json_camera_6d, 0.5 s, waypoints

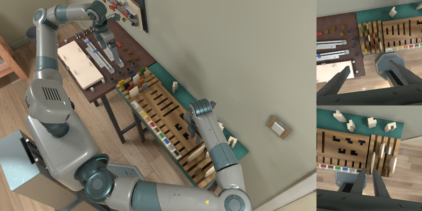R 171 153 1108, 6 54 84, 60 66 -46, 24. L -249 -268 1259, 7 54 84, 60 65 -47, 128. Base. Camera 1200, -6 -53 -84
{"right": {"position": [0.171, 0.153, 1.108], "rotation": [0.801, -0.528, 0.283, 0.596, 0.658, -0.459], "gripper": 0.024}, "left": {"position": [-0.249, -0.268, 1.259], "rotation": [0.800, -0.532, 0.277, 0.596, 0.654, -0.466], "gripper": 0.128}, "base": [0.000, 0.000, 0.000]}

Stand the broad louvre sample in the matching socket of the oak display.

{"right": {"position": [0.191, 0.214, 1.182], "rotation": [0.800, -0.532, 0.277, 0.596, 0.657, -0.462], "gripper": 0.024}, "left": {"position": [-0.296, -0.284, 1.303], "rotation": [0.800, -0.532, 0.279, 0.597, 0.657, -0.461], "gripper": 0.128}, "base": [0.000, 0.000, 0.000]}
